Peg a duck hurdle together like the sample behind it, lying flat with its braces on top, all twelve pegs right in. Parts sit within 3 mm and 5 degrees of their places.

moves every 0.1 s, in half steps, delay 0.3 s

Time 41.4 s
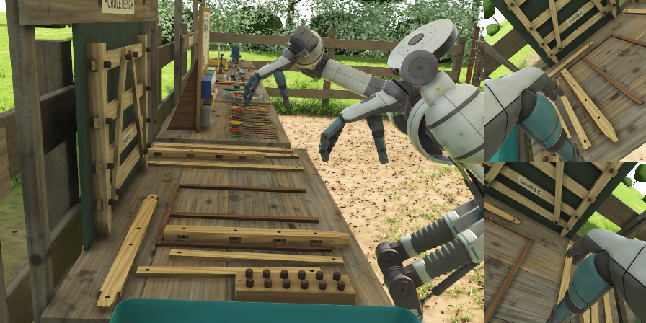C517 R529572676499600500401499510119t521486652i530630654m506630655e584546782 L578581532501600500599499489119t521514652i530370654m506370654e682601500

hold
B500502501
B499508505
B498515510
B498522514
B498528517
B497532519
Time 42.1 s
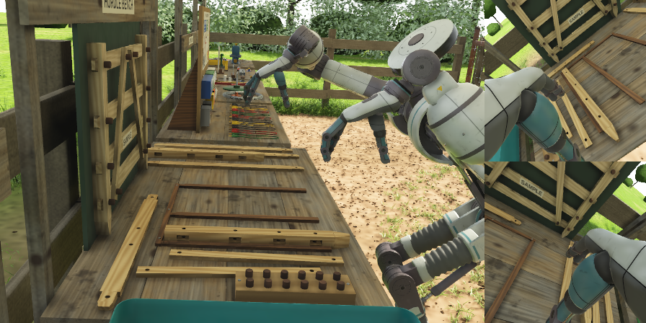C517 R529572671499600499400499509119t521486652i530630654m506630655e583546778 L580580528501600500600499491119t521514652i530370654m506370654e685601497

B496533521
B496533521
B497531519
B498527516
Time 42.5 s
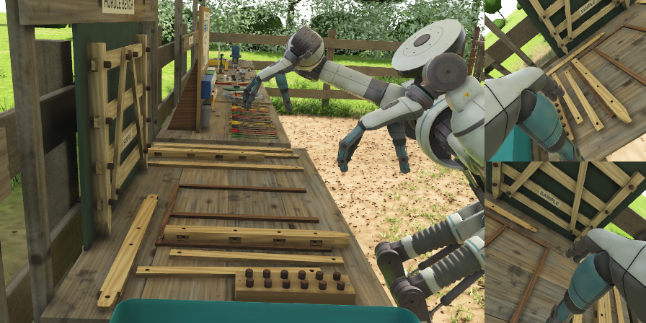C517 R529572648499600500400499503119t521486652i530630654m506630655e577546758 L588581507501600500600499496119t521514652i530370654m506370654e694601483

B498521513
B498514509
hold
hold
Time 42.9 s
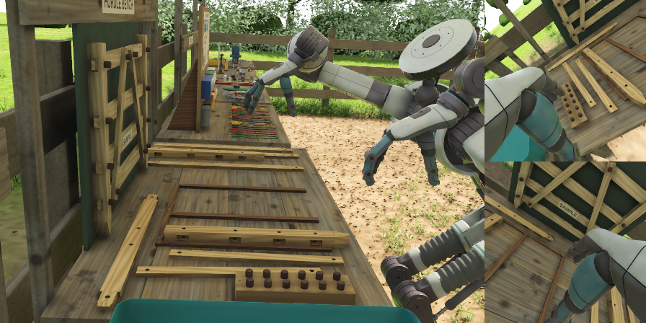C517 R531572626499600500400499498119t521486652i530630654m506630655e573546739 L596581489501600500600499501119t521514652i530370654m506370654e704601471

hold
hold
hold
hold
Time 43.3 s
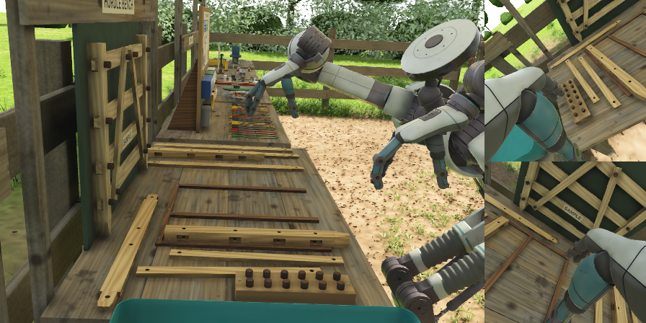C517 R531572625499600500400499498119t521486652i530630654m506630655e572546737 L597580488500600500600500502119t521514652i530370654m506370654e705601470

hold
hold
hold
hold
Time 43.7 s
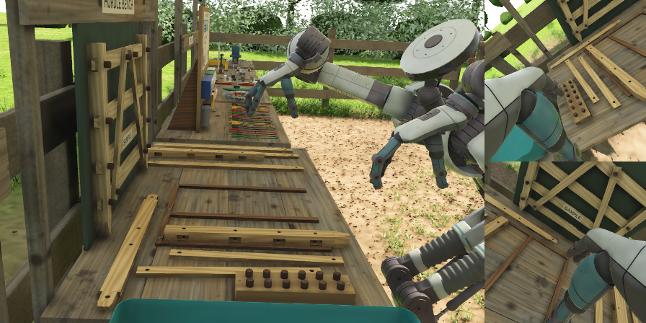C517 R531572624499600500400499498119t521486652i530630654m506630655e572546737 L597581488501600500600499502119t521514652i530370654m506370654e705601470

hold
hold
hold
L498502499
L496504499502500499500
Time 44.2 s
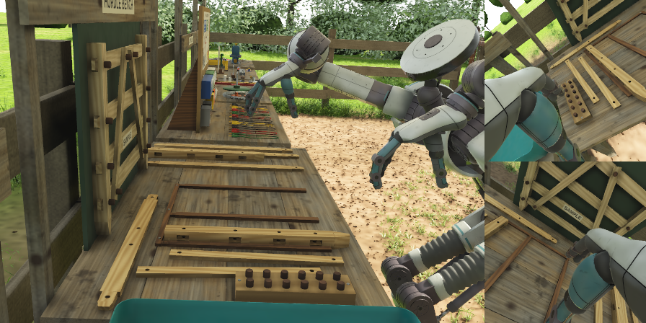C517 R531572625499600500400499498119t521486652i530630654m506630655e572546737 L597581488501600500600499502119t521514652i530370654m506370654e705601470

L494504500
L491506498502500501500e492508500
L489506497502500501500e492512500
L489508497504500501500e492510500
L487510500504500501500e492508500
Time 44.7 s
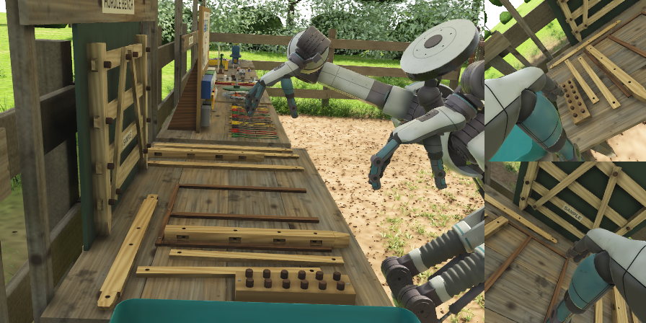C517 R531572625499600500400499498119t521486652i530630654m506630655e572546737 L596581488501600501600499502119t521514652i530370654m506370654e704602470

L487512498504500501500e490512501
L485510498504500501500e490510501
L480512497504500501500e487510500
L479514498504500501500e487512500
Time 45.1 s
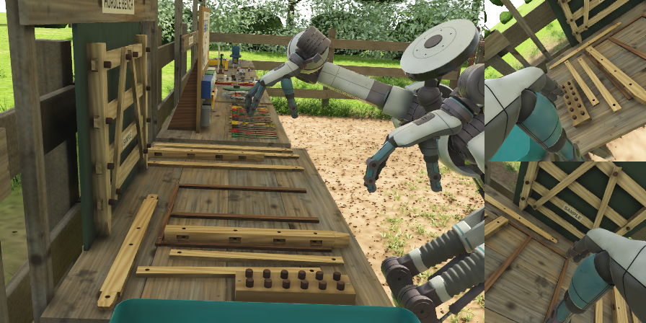C517 R531572625499600500400499498119t521486652i530630654m506630655e572546737 L594583487500600504600500502119t521514652i530370654m506370654e702604470

L477514499505500503500e484512501
L477516499507500502500e486514502
L475518499506500500500e484514501
L473518500506500500500e484516501
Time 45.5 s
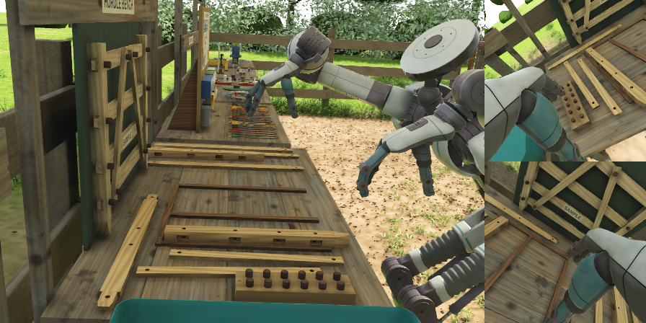C517 R531572625499600500400499498119t521486652i530630654m506630655e572546737 L589586487500600508600500502119t521514652i530370654m506370654e699606470

L471518500505502503500e482514501
L469518501505502503500e480514502
L468518503507500502500e475512501
L466520504506500500500e475514501
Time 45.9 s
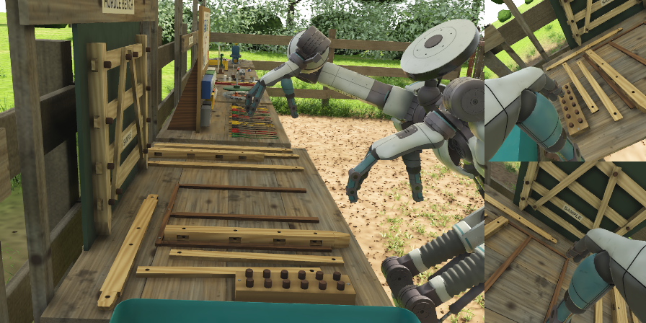C517 R531572625499600500400499498119t521486652i530630654m506630655e572546737 L584589487499599513600501502119t521514652i530370654m506370654e696609470

L464522504506502500500e473514502
L462520505507502502500e473514502
L460520506507500502500e473514502
L459522508506500500500e470514503
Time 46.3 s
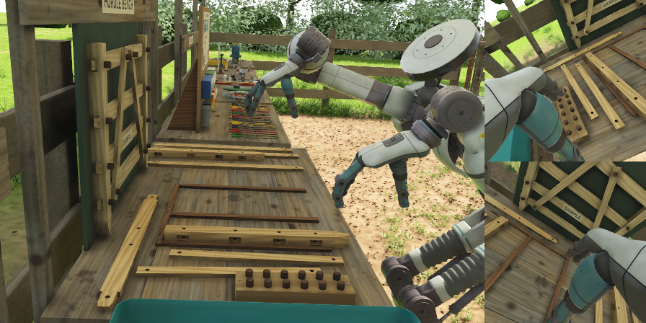C517 R531572625499600500400499498119t521486652i530630654m506630655e572546737 L577594488499599517600501501119t521514652i530370654m506370654e690611470

L457520509506502500500e470512503
L457522509507502502500e470512503
L455522511e470512503
L454522514504500501500e466512504
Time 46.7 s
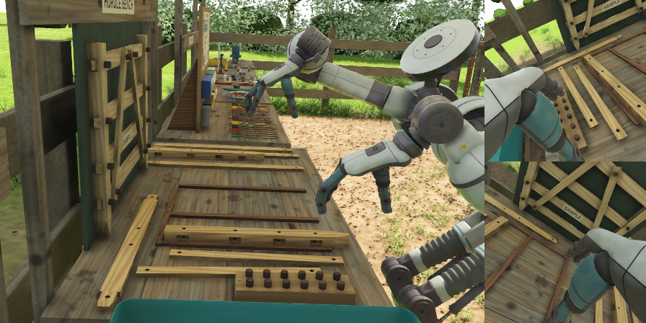C517 R531572625499600500400499498119t521486652i530630654m506630655e572545737 L568598490499598522600501500119t521514652i530370654m506370654e684613470

L455520516504502501500e466510504
L452520514504502501500e466508504
L452520514504502501500e466508504
L451518517e464506504
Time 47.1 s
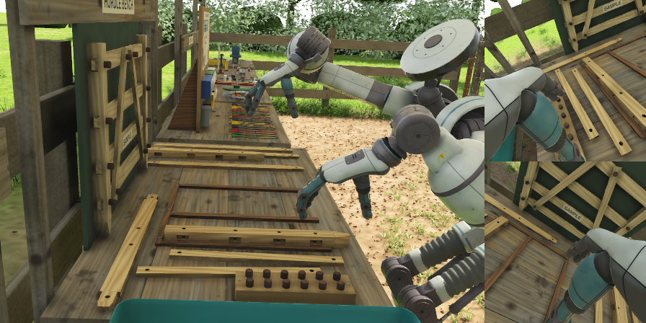C517 R531572625499600500400499498119t521486652i530630654m506630655e572546737 L558603493499597526600501499119t521514652i530370654m506370654e677615471

L451520519502500501500e464504504
L451516519502502501500e464502504
L453518518e464500504
L453516518e464498504
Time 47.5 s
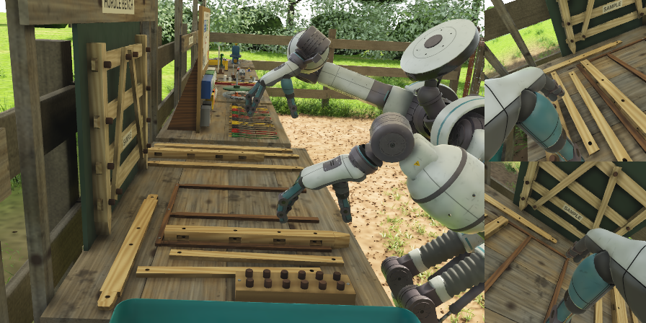C517 R531572624499600500400499498119t521486652i530630654m506630655e572546737 L548607496500596528600501497119t521514652i530370654m506370654e669615471

L453516518500500500500
L453514518
L453514518500502500500e466492504
L455514517e470488503
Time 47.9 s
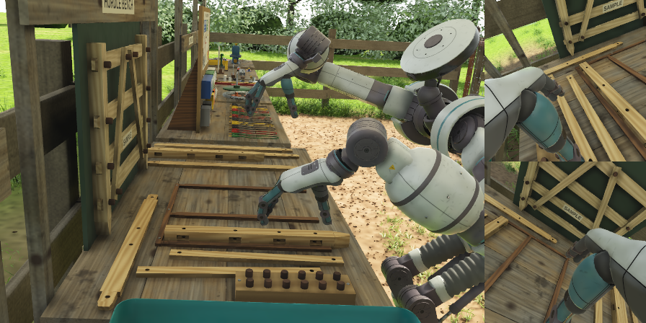C517 R531572625499600500400499498119t521486652i530630654m506630655e572546737 L538610500501596529600501496119t521514652i530370654m506370654e661614472

L457512517498500501500e471486502
L457512517496500501500e470484503
L458510514496500501500e471482502
L460510512496500501500e473482502
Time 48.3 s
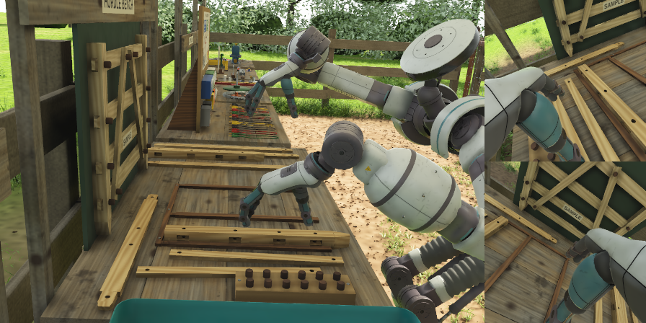C517 R531572625499600500400499498119t521486652i530630654m506630655e572546737 L528613504502596529600500495119t521514652i530370654m506370654e653612473

L462510511496500501500e473480502
L463508509496500501500e473478502
L466506506494500502500e476480503
L466506506494498502500e478478502
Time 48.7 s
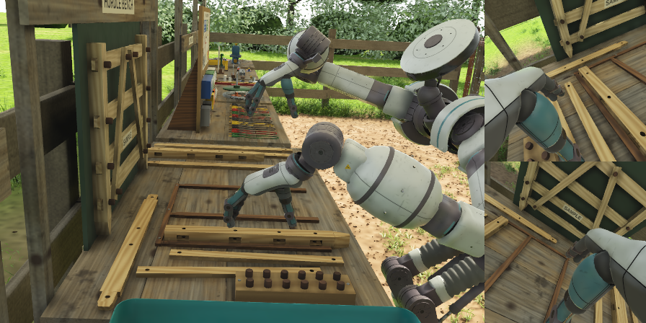C517 R531572625499600500400499498119t521486652i530630654m506630655e572546737 L519616507502597526600499494119t521514652i530370654m506370654e646608474

L468504505494498500500e478476502
L471504500494500500500e480476502
L470504498494500502500e482476501
L472502498494498502500e484476501
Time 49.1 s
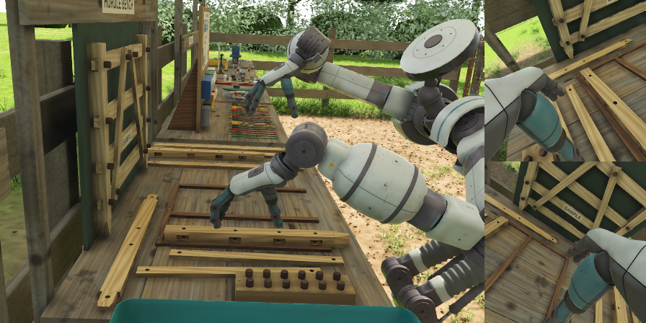C517 R531572625499600500400499498119t521486652i530630654m506630655e572546737 L512617509502597523600499495119t521514652i530370654m506370654e642605474

L474502497494498500500e484478503
L475500495494498502500e486478502
L477500494492498502500e488478501
L481500491492498500500e490478501
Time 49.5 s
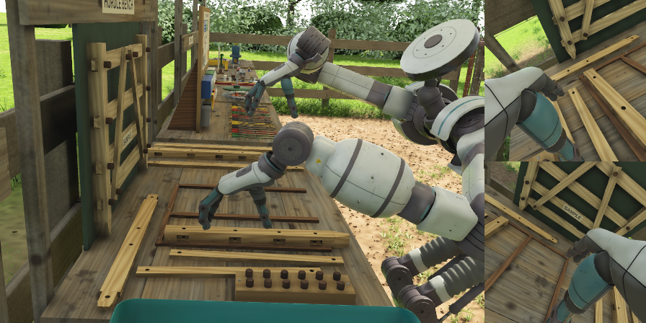C517 R531572625499600500400499498119t521486652i530630654m506630655e572546737 L505618508502598518600498496119t521514652i530370654m506370654e636598475

L481500491494498500500e490476501
L482498489494498502500e494478500
L482498489494498502500e492478500
L486498487494496502500e492478500
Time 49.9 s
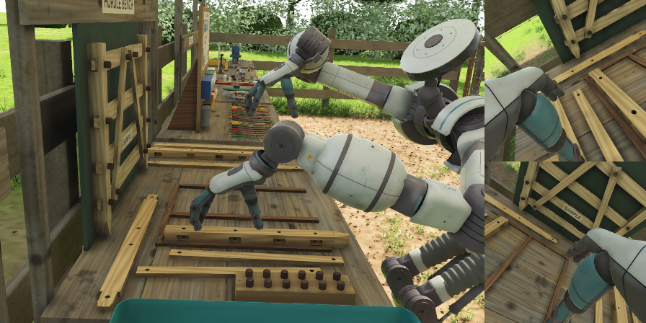C517 R531572625499600500400499498119t521486652i530630654m506630655e572546737 L501618507502599513600498497119t521514652i530370654m506370654e633593476

L486498487494496502500e492478500
L488496487494498502500e492478500
L490496488494498500500e496486501
L490496488494498500500e494486502
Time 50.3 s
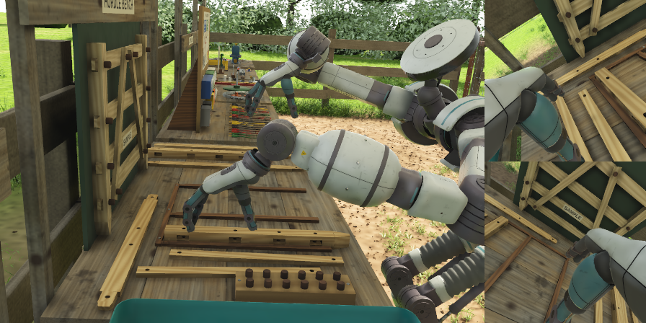C517 R531572625499600500400499498119t521486652i530630654m506630655e572546737 L497618504501600509600499499119t521514652i530370654m506370654e631589476

L490498488494498502500e498486501
L492498488496498501500e500488500
L493496490496498501500e500488500
L493498492e498490501
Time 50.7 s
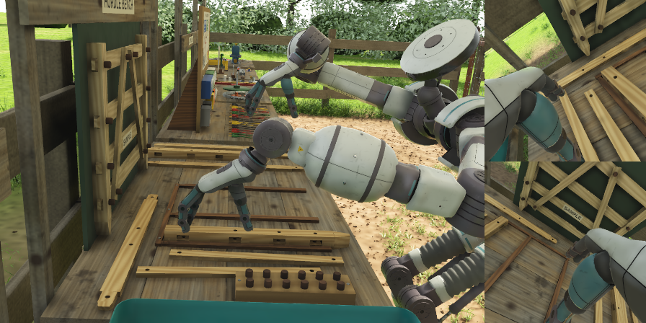C517 R531572625499600500400499498119t521486652i530630654m506630655e572546737 L495617501501600504600499500119t521514652i530370654m506370654e630586476

L493496492496500501500e500492500
L496498493e500492500
L498498494498498501500e500494500
L498498494498498501500e502494499
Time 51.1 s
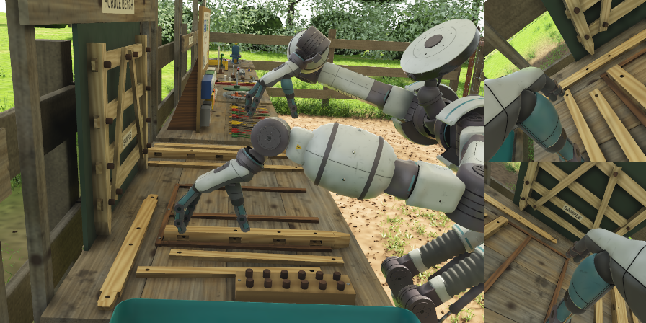C517 R531572625499600500400499498119t521486652i530630654m506630655e572546737 L493617499500600502600500502119t521514652i530370654m506370654e629583476

L499500496
hold
hold
hold
